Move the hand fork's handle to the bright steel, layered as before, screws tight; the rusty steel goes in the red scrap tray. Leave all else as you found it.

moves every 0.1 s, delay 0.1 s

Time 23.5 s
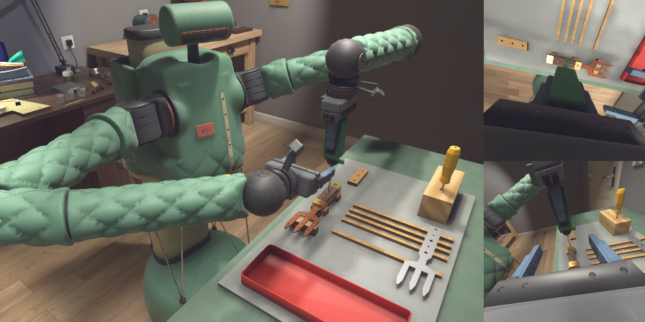C529 R542607438559517579580500440090e386593373 L559605461500600500440501420042e633561562

hold
hold
hold
hold
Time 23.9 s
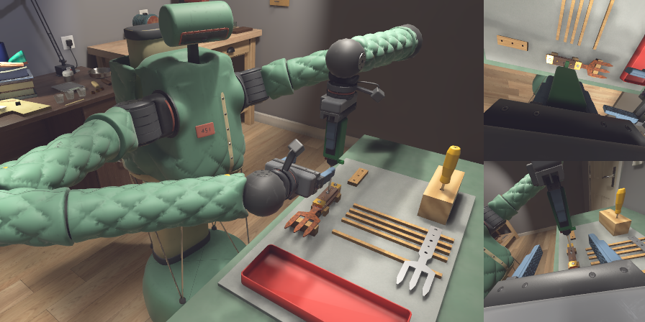C529 R542607438559517579580500440090e386593373 L560605461501600499440500420042e633561563

hold
hold
hold
hold
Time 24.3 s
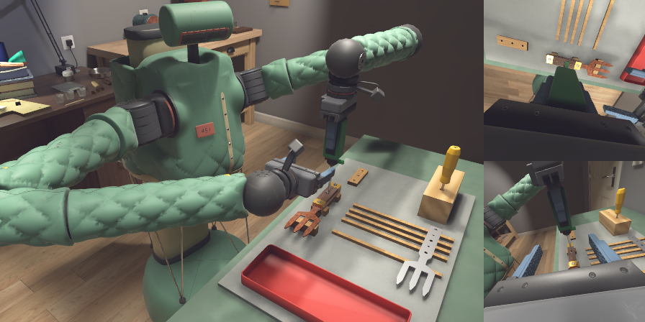C529 R542607438559517579580500440090e386593373 L559605461500600500440500420042e633561562

hold
hold
L502504503
L500497503
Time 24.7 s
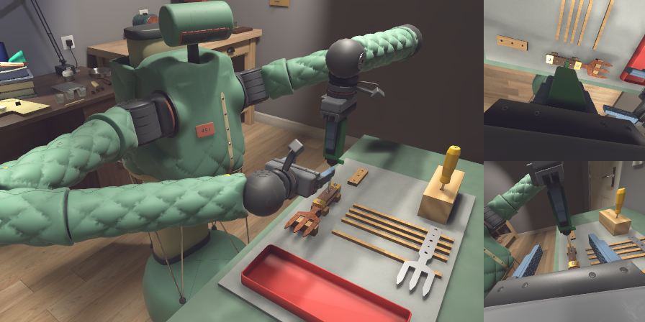C529 R542607438559517579580500440090e386593373 L559605461500600500440500420042e633561562

L500492501
L498488500
L491489494
L485494485e492495475
